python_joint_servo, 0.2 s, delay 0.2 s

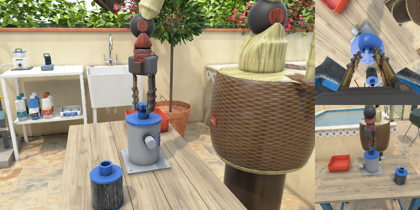R joints 2 7 44 105 1 24 -58, 470 -9 1020, 0 1 -100, -82 57 1, 44. Torso joints 398. Camera 549 844 1291, -14 -94 -30, -99 15 0
arm.servo_j([0.029, 0.125, 0.762, 1.833, 0.022, 0.420, -1.017])
arm.gripper.move(0.044)
torso.move(0.398)

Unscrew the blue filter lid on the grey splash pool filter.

arm.servo_j([0.027, 0.116, 0.765, 1.842, 0.013, 0.405, -1.886])
arm.gripper.move(0.034)
